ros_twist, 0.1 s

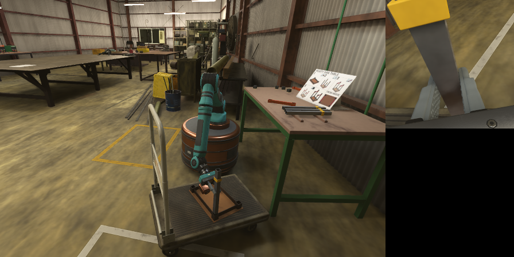R -26 -942 409, 48 -81 -34, -86 -51 0, 25. Base. Camera -163 -1858 1214, -1 91 -40, 100 1 1

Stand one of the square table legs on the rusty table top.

twist: {linear: {x: -0.004, y: 0.003, z: -0.038}, angular: {x: 0.00, y: 0.00, z: 0.00}}
gripper: {position: 0.000}
cmd_vel: {linear: {x: 0.000, y: 0.000}, angular: {z: 0.00}}
